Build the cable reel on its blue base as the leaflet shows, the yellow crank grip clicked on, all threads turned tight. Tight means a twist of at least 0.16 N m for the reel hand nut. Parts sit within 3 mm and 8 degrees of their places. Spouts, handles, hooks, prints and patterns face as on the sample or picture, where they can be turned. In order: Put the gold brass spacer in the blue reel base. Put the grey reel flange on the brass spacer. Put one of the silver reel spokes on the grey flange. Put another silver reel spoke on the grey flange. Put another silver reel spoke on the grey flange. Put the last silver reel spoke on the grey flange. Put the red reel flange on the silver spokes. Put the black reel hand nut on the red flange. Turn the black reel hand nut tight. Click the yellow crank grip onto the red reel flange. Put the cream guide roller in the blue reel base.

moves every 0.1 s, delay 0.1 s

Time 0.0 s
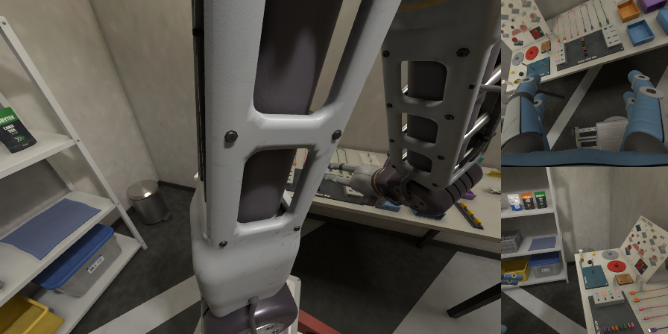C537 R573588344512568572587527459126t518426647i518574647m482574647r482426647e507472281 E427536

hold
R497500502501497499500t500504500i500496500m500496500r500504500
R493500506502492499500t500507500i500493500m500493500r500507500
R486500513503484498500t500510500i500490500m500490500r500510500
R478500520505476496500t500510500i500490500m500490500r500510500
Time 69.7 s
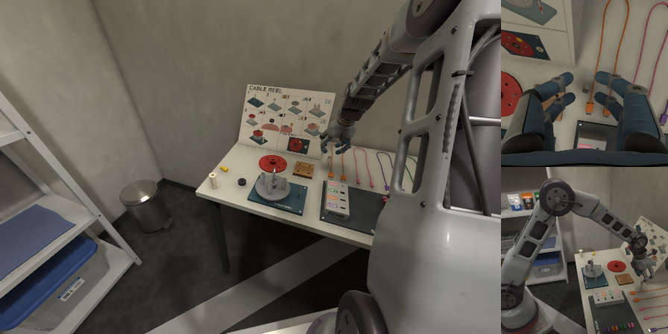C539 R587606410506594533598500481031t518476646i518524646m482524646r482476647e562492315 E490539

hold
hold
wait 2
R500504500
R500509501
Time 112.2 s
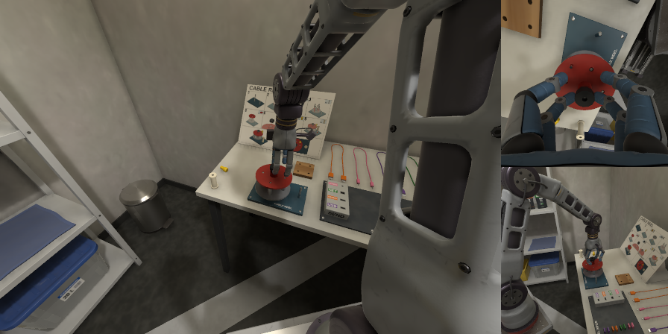C539 R526598369500600500495500400048t518468646i518532646m482521647r482479648e538479294 E490539

R500500498500514500500
R499500496500529500500
R497500494500545500500
R496500493500556500500
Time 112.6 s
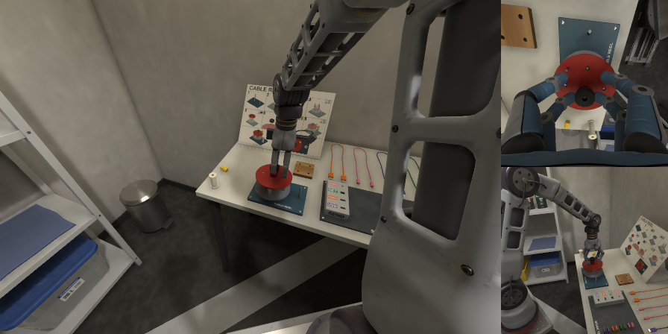C539 R526598368500600500468500405048t518468646i518532646m482521648r482479648e538479293 E490539

R494500493500561500500m500495499r500504499
R492500495500562500500m500493498r500506498
R491500497500563500500m500489496r500509496
R491500498500563500500m500485495r500513495
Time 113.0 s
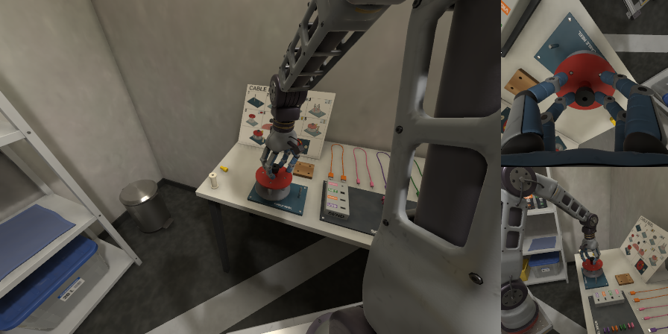C539 R523598365500600500407500463048t518468646i518532646m482522648r482478648e537478291 E490539

R490500501500563500500m500482493r500516494
R491500503500563500500m500479492r500519493
R492500505500563500500
R493500506500562500500
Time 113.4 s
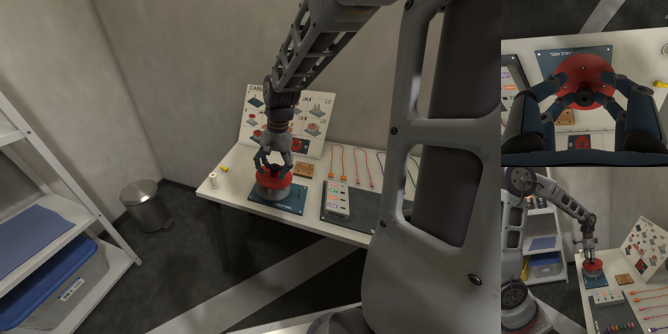C539 R519598365500600500413500550048t518468646i518532646m482521647r482479647e536478291 E490539

R494500508500562500500
R496500509500563500500
R499500510500563500500
R501500510500563500500m500494499r500507499
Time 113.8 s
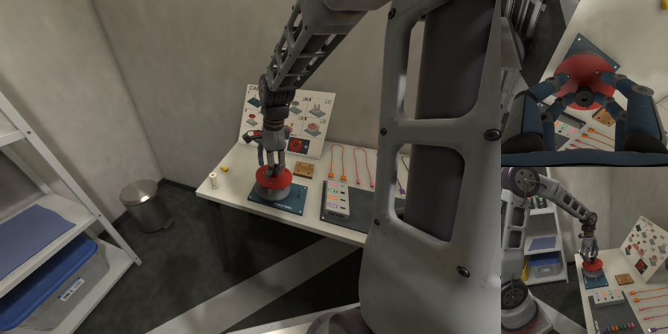C539 R517598369500600500484500599048t518468646i518532646m482521647r482478647e535480294 E490539

R503500509500563500500m500492499r500510499
R504500508500563500500m500489498r500513497
R506500507500562500500m500485496r500518495
R508500506500562500500m500482494r500520493
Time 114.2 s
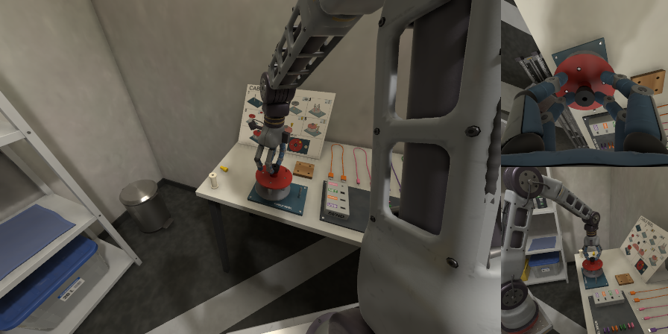C539 R518598372500600500567500574048t518468646i518532646m482522648r482478648e535481297 E490539

R509500504500563500500m500479492r500523491
R509501502500563499500
R510500500500562499500
R510500498500562500500m500495498r500504498
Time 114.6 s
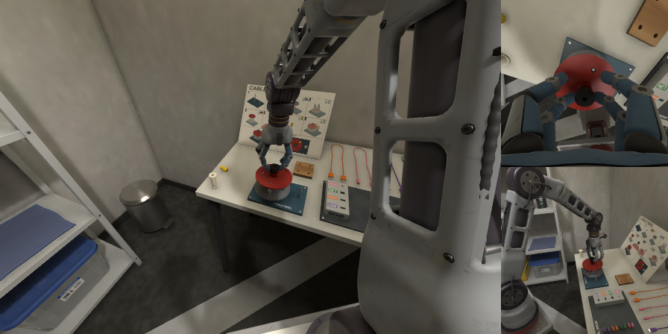C539 R522598374500600500600500494048t518468646i518532646m482521648r482479648e536481298 E490539

R509500496500563500500m500493497r500507497
R507500494500561500500m500490496r500510496
R505500494500551499500m500486495r500515495
R503500495500539499500m500483494r500518494
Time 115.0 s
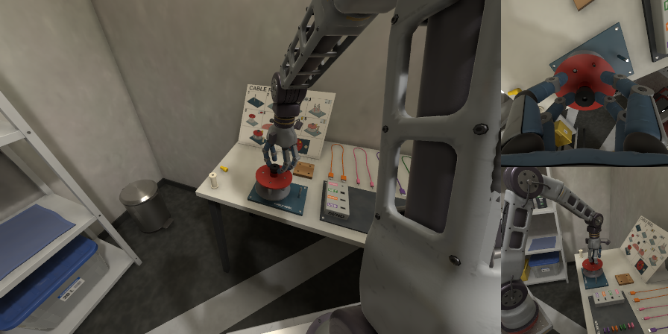C539 R525598372500600500559500420048t518468646i518532646m482522647r482478647e537480296 E490539

R501500497500522500500m500480493r500521493
hold
hold
Rm500508500r500490500
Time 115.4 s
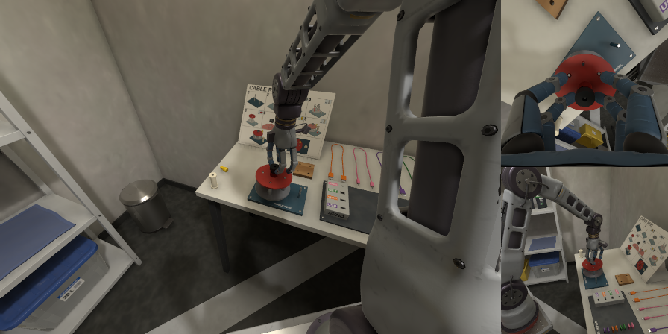C539 R526598371500600500536500407048t518468646i518532646m482522647r482479647e538480295 E490539

Rm500514500r500483499
Rm500519499r500482499
Rm500510499r500490499
Rm500499500r500502500
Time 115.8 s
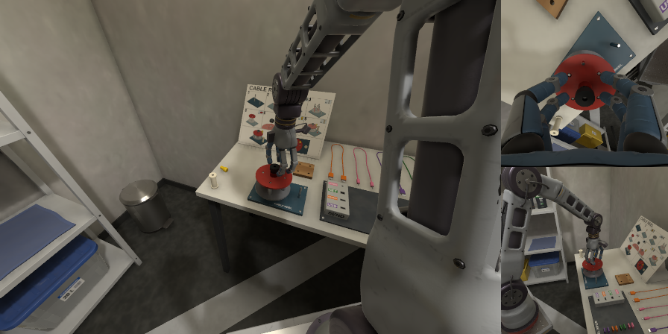C539 R526598371500600500536500407048t518468646i518532646m482536647r482464646e538480295 E490539

Rm500493500r500507500
hold
Rm500496500r500504500
hold
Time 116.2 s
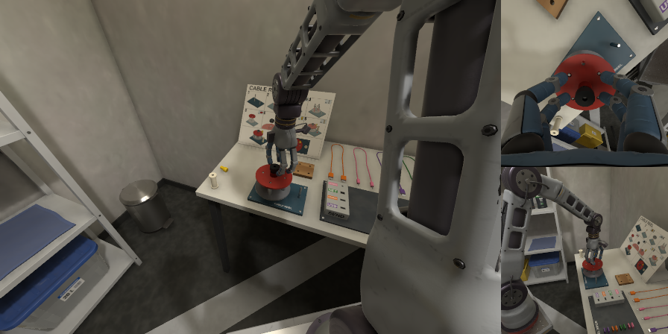C539 R526598371500600500536500407048t518468646i518532646m482530647r482469646e538480295 E490539

hold
R499500502500487500500
R498500504500471500500
R496500506500455500500
R494500506500445500500
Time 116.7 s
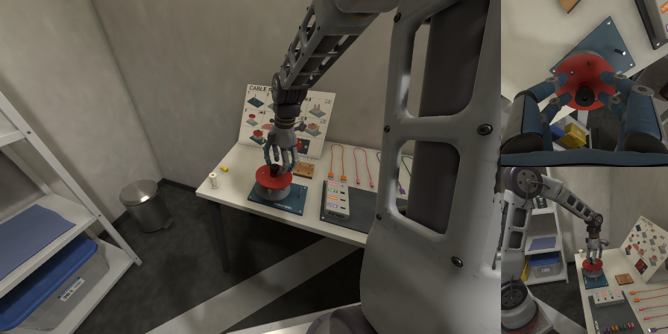C539 R525598372500600500560500420048t518468646i518532646m482530647r482470646e537480296 E490539

R492500505500439500500
R491500503500438500500
R490500501500437500500
R491500499500437500500
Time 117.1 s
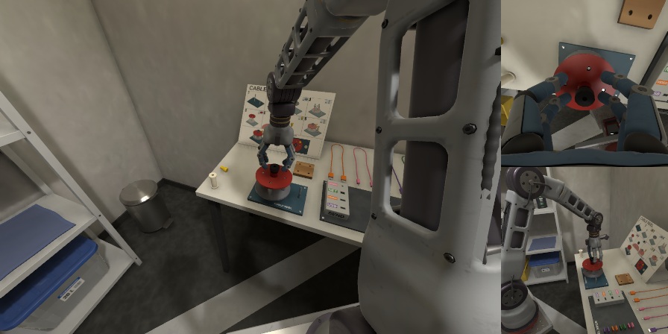C539 R522598373500600500600500493048t518468646i518532646m482530647r482470646e536481298 E490539

R491500497500438500500
R492500496500438501500
R493500494500438501500
R495499492500438500500
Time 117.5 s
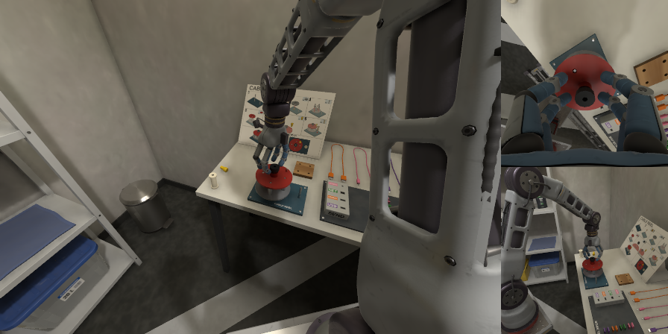C539 R518598372500600500568500574048t518468646i518532646m482530647r482470646e535481297 E490539

R497499491500437500500
R499500491500437500500
R501501491500438501500
R503500491500438500500
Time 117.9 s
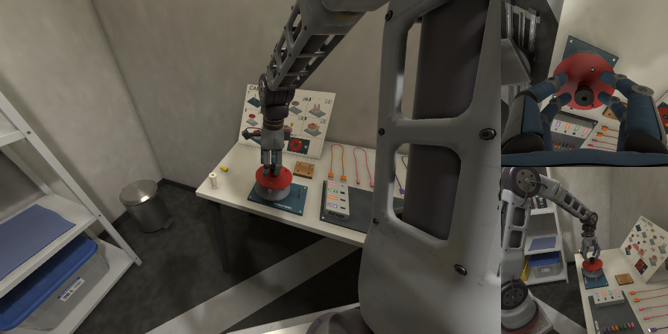C539 R517598369500600500485500599048t518468646i518532646m482530647r482470646e534480295 E490539

R505500492500438500500
R506500493500437500500
R508501495500437500500
R509500497500438500500
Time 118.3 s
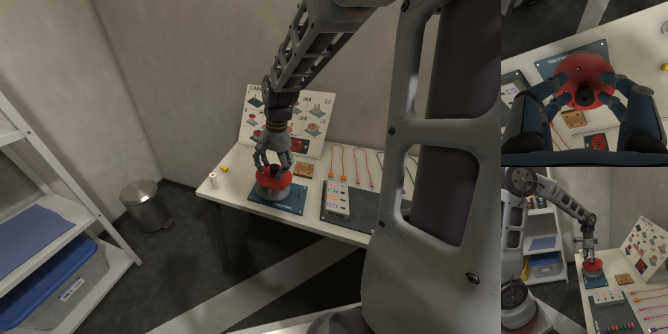C539 R519598365500600500413500550048t518468646i518532646m482530647r482470646e535479292 E490539

R510499499500438500500
R510500500500437500500
R509500502500437500500
R508500505500438499500
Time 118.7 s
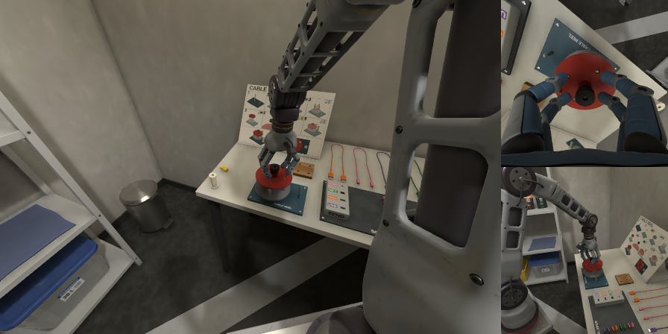C539 R523598365500600500407500463048t518468646i518532646m482530647r482470646e537478291 E490539

R507500507500438499500
R505500508500439500500
R503500507500448500500
R501500505500461500500
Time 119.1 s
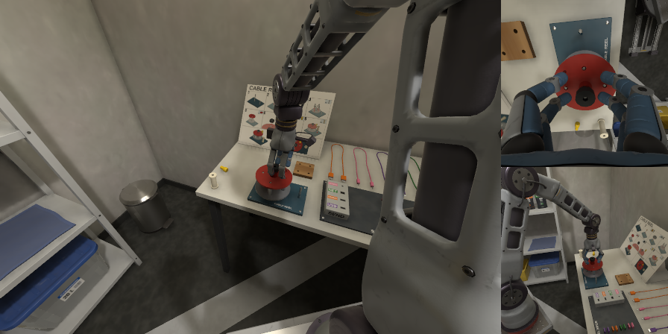C539 R526598368500600500468500405048t518468646i518532646m482530647r482470646e538479293 E490539

R500500503500478500500
hold
hold
hold
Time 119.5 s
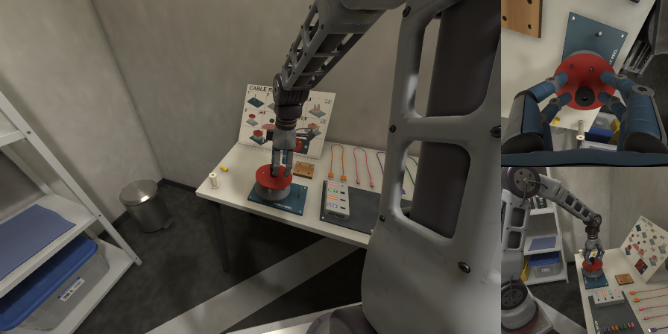C539 R526598369500600500495500400048t518468646i518532646m482530647r482470646e538479294 E490539

Rm500488500r500512500
hold
hold
Rm500493499r500506500
Rm500489498r500510499
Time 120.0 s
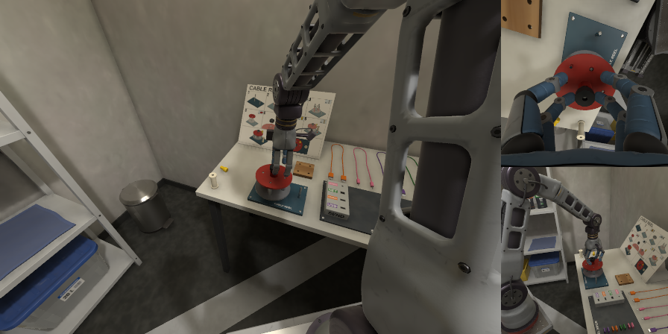C539 R526598369500600500494500400048t518468646i518532646m482522647r482478648e538479294 E490539

Rm500486497r500514498
Rm500482495r500517496
Rm500479494r500520494
Rm500477491r500522491
Rm500474489r500523490
hold
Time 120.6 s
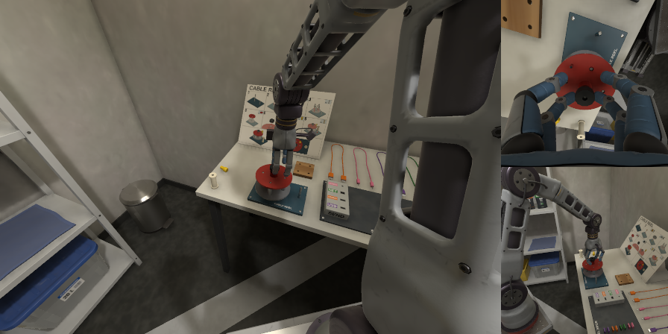C539 R526598369500600500494500400048t518468646i518532646m482521648r482479648e538479294 E490539

hold
R500501498500513500500
R499501496500529500500
R498501494500545500500
R496501493500556500500
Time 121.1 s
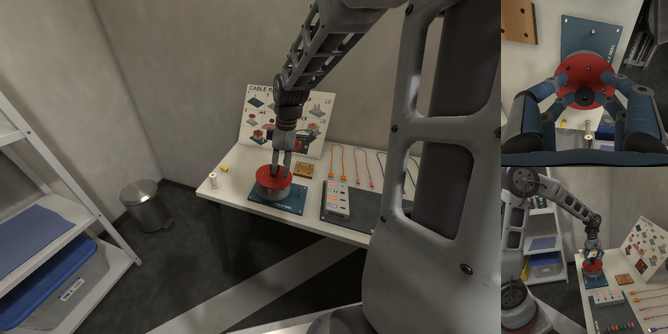C539 R526598368500600500475500403048t518468646i518532646m482521648r482479648e538479293 E490539

R494500493500561500500m500496499r500504499
R493500495500562500500m500494498r500507498
R491501497500563500500m500491496r500510497
R491501498499563500500m500487495r500513495
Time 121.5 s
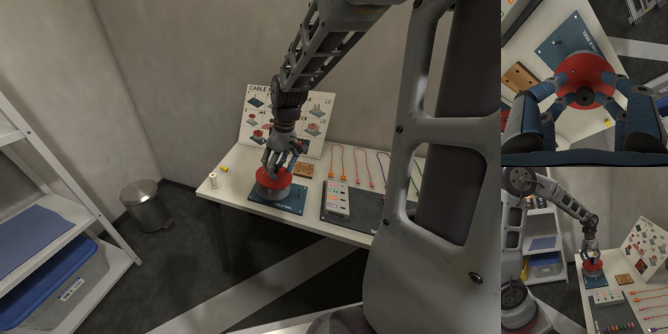C539 R524598365500600500412500453048t518468646i518532646m482522648r482478648e537478291 E490539

R491500500499563500500m500484493r500516494
R491500502500562500500m500481493r500519493
R491500504500562500500
R492500506500563500500
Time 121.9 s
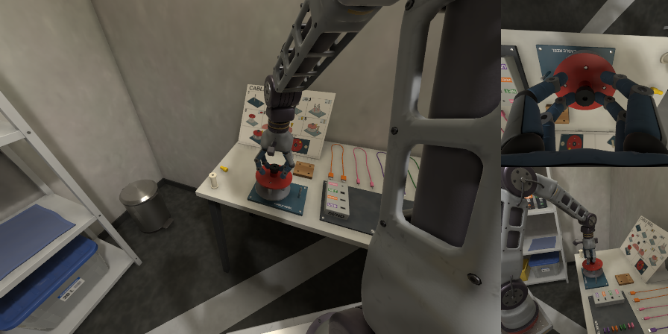C539 R520598365500600500408500540048t518468646i518532646m482521647r482479647e536478292 E490539

R494500508500563500500
R496500509500563500500m500496500r500504500
R498500509500562500500m500493500r500507499
R500500509500562500500m500490499r500510498
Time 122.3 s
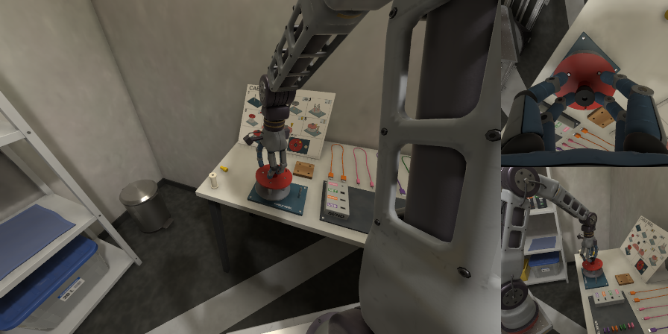C539 R517598368500600500474500596048t518468646i518532646m482521647r482478647e535480294 E490539

R502501509501562500500m500487498r500514496
R504501509501563500500m500484496r500517495
R506501507500563500500m500482494r500520493
R507501506500563500500
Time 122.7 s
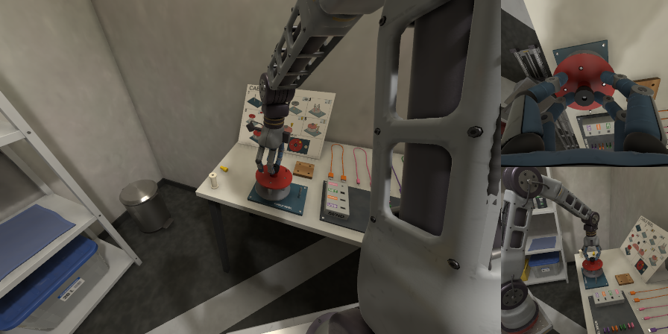C539 R518598372500600500559500581048t518468646i518532646m482521648r482478648e535481297 E490539

R508501504500562500500
R509501503500562500500
R509501500500563500500m500495497r500506498
R509501498501563500500m500493495r500509497
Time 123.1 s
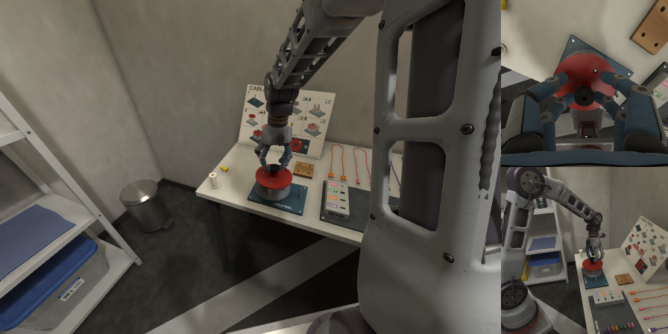C539 R521598373500600499600500505048t518468646i518532646m482521648r482479648e536481298 E490539

R509500496501562500500m500492494r500512495
R508500495500560500500m500487493r500515494
R506500495500551500500m500484494r500517493
R504499495500539500500m500481495r500520493
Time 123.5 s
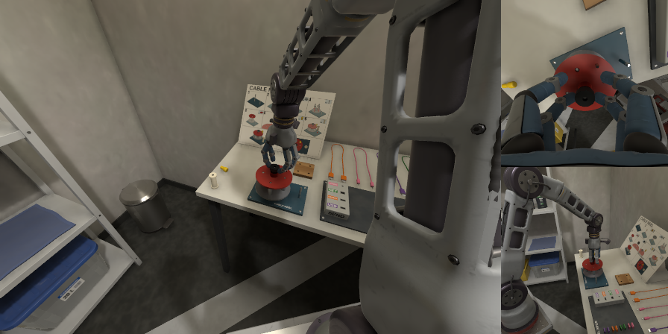C539 R525598372500600500567500426048t518468646i518532646m482522646r482479647e537480296 E490539

R502499497500522500500
hold
Rm500495500r500504500
R501500500500500500500m500492500r500506499
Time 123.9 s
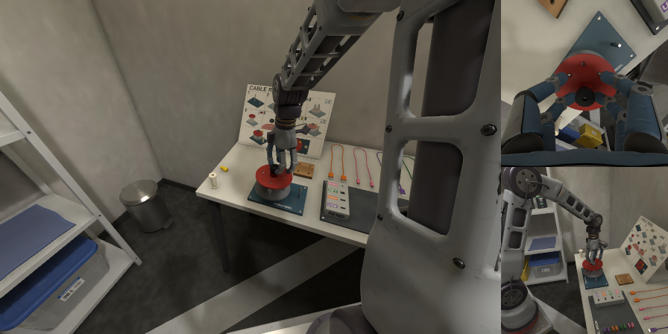C539 R526598371500600500536501407048t518468646i518532646m482521647r482479647e538480295 E490539

Rm500503500r500494500
Rm500508499r500488499
Rm500514497r500485497
Rm500510499r500491499
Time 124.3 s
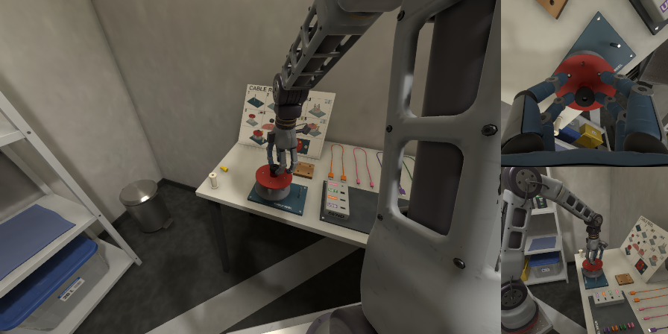C539 R526598371500600500536501407048t518468646i518532646m482524647r482474647e538480295 E490539

Rm500503500r500499500
Rm500497501r500504501
Rr500505501
hold
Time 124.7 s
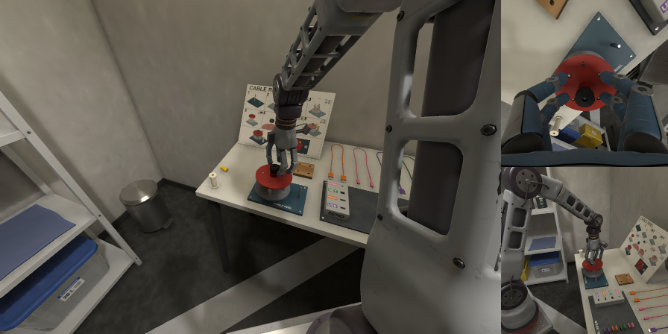C539 R526598371500600500536501407048t518468646i518532646m482532646r482467646e538480295 E490539

hold
hold
R499500502500488500500
R497500504500474500500
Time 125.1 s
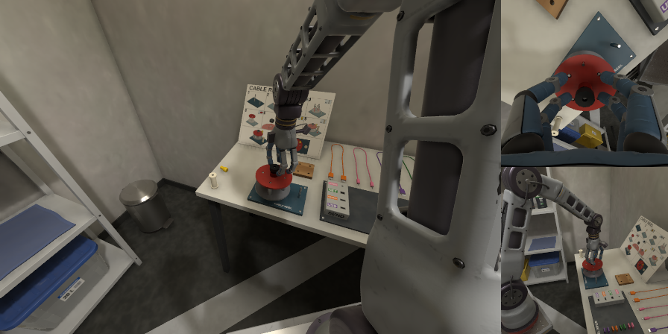C539 R526598371500600500537501407048t518468646i518532646m482530647r482470647e538480295 E490539

R496500505500459499500
R495500505500449499500
R493500505500444500500
R492500504500443500500
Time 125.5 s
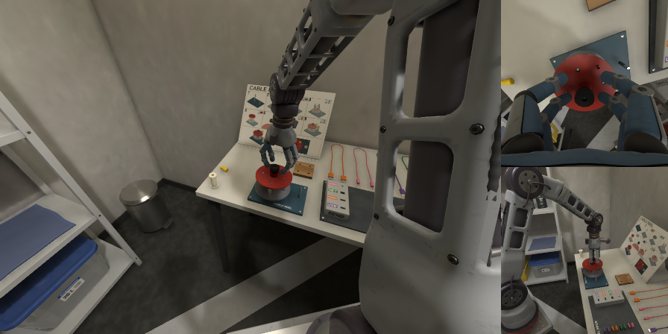C539 R524598373500600500584500446048t518468646i518532646m482530647r482471647e537481297 E490539

R491500502500443500500
R491500500500444500500
R492500498500444500500
R492499497500443500500
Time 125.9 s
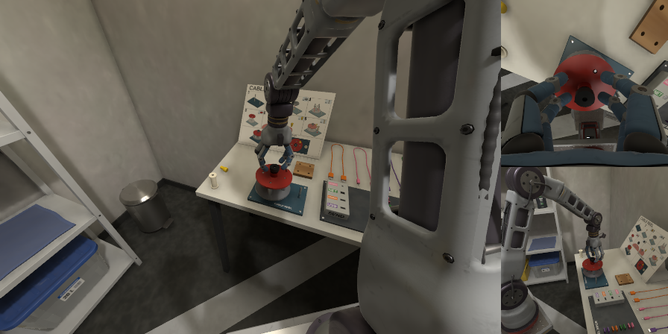C539 R521598373500600500597500524048t518468646i518532646m482530647r482471647e535481298 E490539

R493499495500443500500
R494500494500443501500
R496500493500443501500
R497500492500443500500
